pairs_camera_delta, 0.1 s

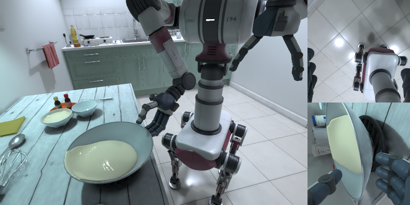R -31 83 586, -65 71 -27, 41 62 66, 51, tips 0 -35 145, 23 34 146, 0 34 147, -23 34 147. L 302 -93 449, 5 89 46, -85 -21 49, 126, tips 0 76 145, 23 -74 147, 0 -74 147, -23 -74 147. Camera 1210, -5 -89 -45

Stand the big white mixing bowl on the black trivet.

R: position x=+12 y=-41 z=-8 rotation rx=+0.9 ry=+0.5 rz=-1.2 grip=+29 thumb thumb_x=+0 thumb_y=-18 thumb_z=+0 index index_x=+0 index_y=+17 index_z=+0 middle middle_x=+0 middle_y=+17 middle_z=+0 ring ring_x=+0 ring_y=+17 ring_z=+0 | L: position x=+0 y=+0 z=+0 rotation rx=+0.0 ry=+0.0 rz=+0.0
